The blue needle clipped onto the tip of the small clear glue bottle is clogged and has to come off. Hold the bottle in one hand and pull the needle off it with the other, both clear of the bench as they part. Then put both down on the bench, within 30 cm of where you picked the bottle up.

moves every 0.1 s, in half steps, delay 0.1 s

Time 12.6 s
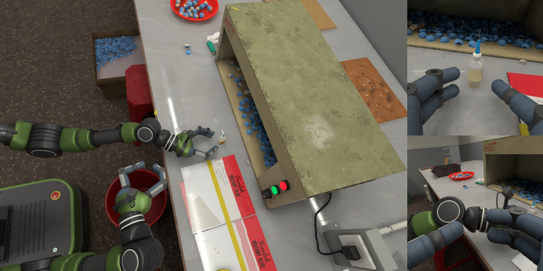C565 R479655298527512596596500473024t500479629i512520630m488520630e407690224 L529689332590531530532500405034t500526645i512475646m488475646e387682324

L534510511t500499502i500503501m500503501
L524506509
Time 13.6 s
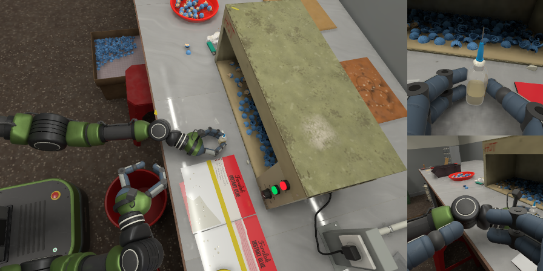C565 R479655298527512596596500473024t500479629i512520630m488520630e407690224 L537692334590531530532501405017t500518645i512484647m488484647e394671326

hold
Li500522490m500522490
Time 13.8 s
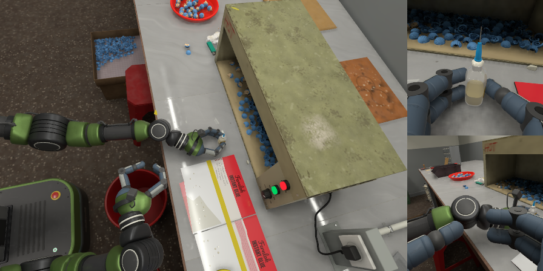C565 R479655298527512596596500473024t500479629i512520630m488520630e407690224 L537692334590531530532501405016t500517644i512484647m488484647e394671326

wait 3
L496496500
hold
hold
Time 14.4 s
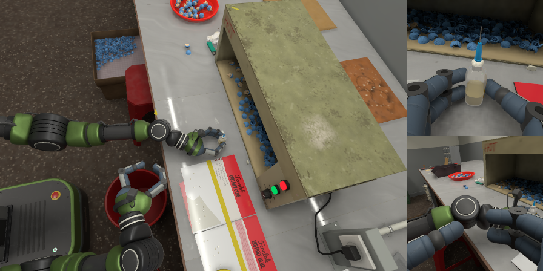C565 R479655298527512596596500473024t500479629i512520630m488520630e407690224 L537692334590531530531501405016t500517644i512484647m488484647e394671325

hold
R500500509 L496480500
R504502520 L494460499
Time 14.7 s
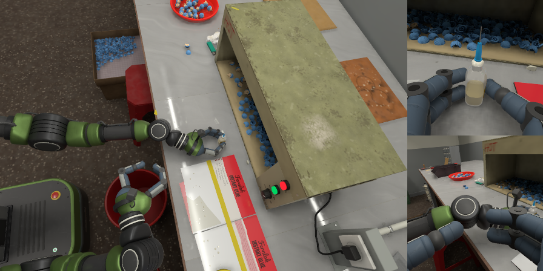C565 R479655298527512596596500473024t500479629i512520630m488520630e407690224 L537691334590531530531501405016t500517644i512484647m488484647e394671325

R510504531 L487434500498506499500t500475488
R514506542 L475420502500512500500
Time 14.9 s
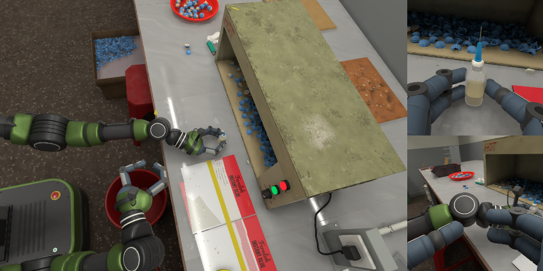C565 R479655299527512596596500473024t500479629i512520630m488520630e407690225 L537689334590531530531501405016t500517644i512484647m488484647e394671325

R518508552 L454428505500522500500
R521508560 L433448507500534500500
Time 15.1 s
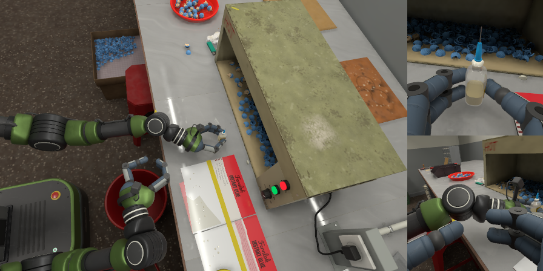C565 R481656303527512596596500473024t500479629i512520630m488520630e408689226 L535682334591531526528500404016t500517644i512484647m488484647e393673326

R525510566 L419468509500542500500
R525512569 L411480507500546500500
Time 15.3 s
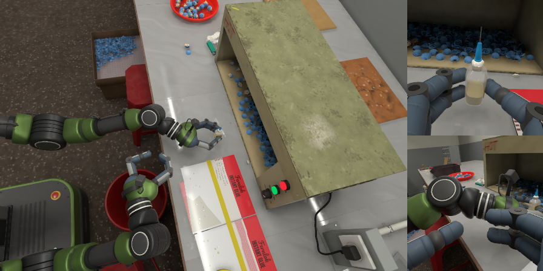C565 R482657308526512596596500473024t500479629i512520630m488520630e409687228 L530678335593531518519500402016t500517644i512484647m488484647e391677328

R525510565 L409486507498548499500
R523510561 L409490507498548499500
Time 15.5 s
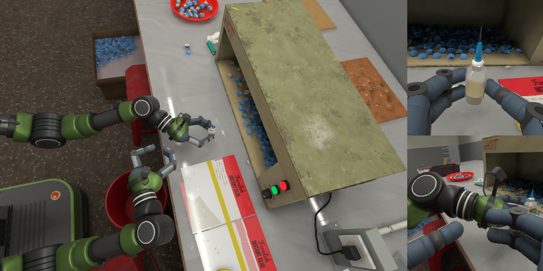C565 R485658313526512596596500474024t500479629i512520630m488520630e410685231 L523677335595531506506500400016t500517644i512484647m488484647e387681332

R522508557 L411490507499548497500
R520508553 L411490507501548498500
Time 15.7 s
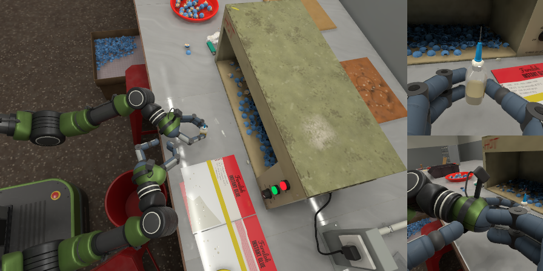C565 R487658317526512596596500473024t500479629i512520630m488520630e412682234 L517676335595531497497500400016t500517644i512484647m488484647e384684335

R517506545 L412490506500548500500
R515506540 L413490506500548500500
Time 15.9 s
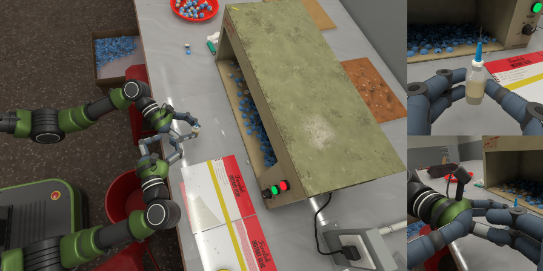C565 R488659321526512596596500473024t500479629i512520630m488520630e413679236 L510676335594531485484500401016t500517644i512484647m488484647e382686338

R511504534 L421492505500544500500
R511504529 L429492505498540499500
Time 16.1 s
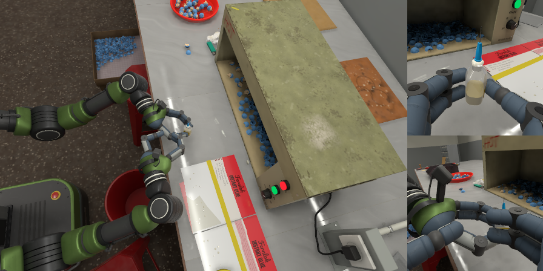C565 R490660326526512596596500473024t500479629i512520630m488520630e414677238 L502675336590531470468500405016t500517644i512484647m488484647e380686341

R507502523 L444492503498532499500
R505502518 L457492502500524500500
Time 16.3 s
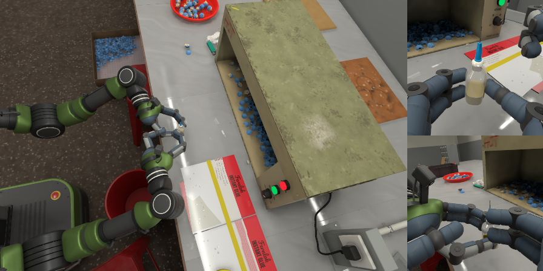C565 R491661328527512596596500473024t500479629i512520630m488520630e415675239 L496675336586531460458500409016t500517644i512484647m488484647e379686343

L473494501500516500500
R500500504 L485496500
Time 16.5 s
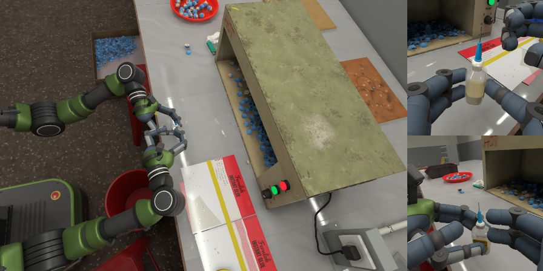C565 R492661330527512596596500473024t500479629i512520630m488520630e415674240 L493674336584531455453500412016t500517644i512484647m488484647e379686345

hold
hold
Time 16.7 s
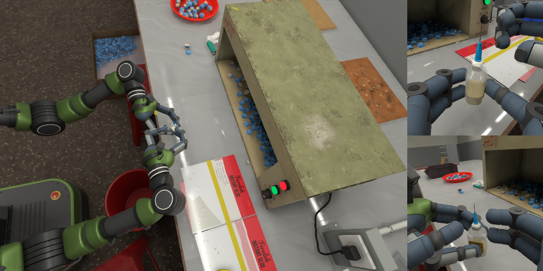C565 R492661330527512596596500473024t500479629i512520630m488520630e415673240 L492674336583531453451500413016t500517644i512484647m488484647e379686346

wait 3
R499498497 L501500498
R500498496
hold
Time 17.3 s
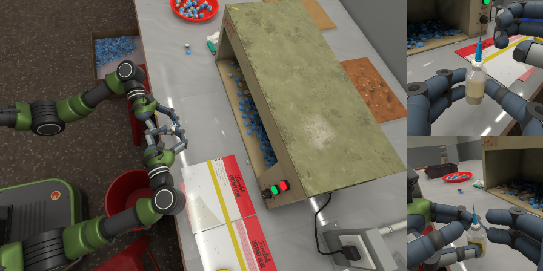C565 R492661330527512596596500473024t500479629i512520630m488520630e415673241 L492674336583530453450500413016t500517644i512484647m488484647e379686346

L499500497
hold
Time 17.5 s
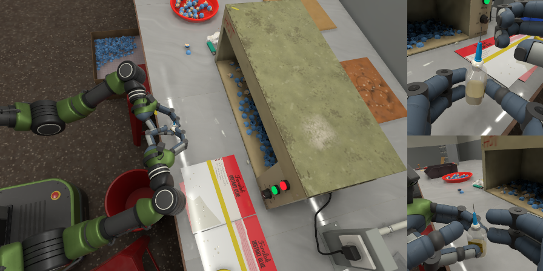C565 R492661330527512596596500473024t500479629i512520630m488520630e415673240 L492674336583530453450500413016t500517644i512484647m488484647e379686346

hold
R499498511499500502500t500502500i500499500m500499500
R501498522497500503500t500509496i500494498m500494498
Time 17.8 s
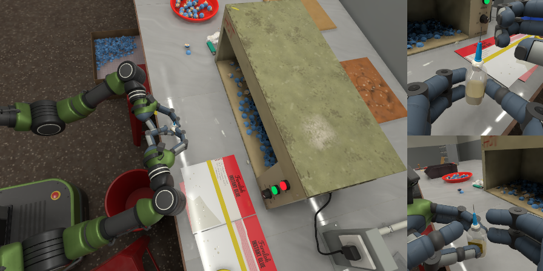C565 R492661330527512596596500473024t500479629i512520630m488520630e415673240 L492674336583530453450500413016t500517644i512484647m488484647e379686346

R502498529t500502499i500498499m500498499
R504498530t500509495i500492497m500492497
